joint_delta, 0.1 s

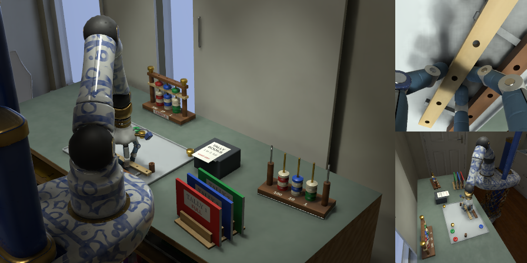R joints -44 48 -1 105 2 27 -138, 389 314 24, 0 0 -100, -100 -1 0, 23, tips 0 -26 147, 13 8 147, -15 9 146. Torso joints 572. Base. Camera -578 -989 1029, 62 61 -49, 70 -72 -1

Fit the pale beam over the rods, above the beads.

R500500500500500500500481t500508497i496496497m506495498 B500500500
